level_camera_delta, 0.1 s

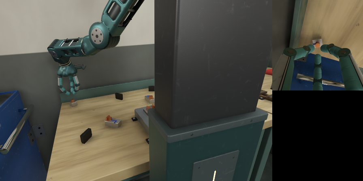R -363 282 769, 0 100 0, 18 0 -98, 19, tips 0 -18 153, 15 9 152, -15 9 153. Base. Camera 366, -2 36 93, 100 5 0

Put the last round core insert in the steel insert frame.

R499511499500500500501t500500500i501500500m500500500 B500500500
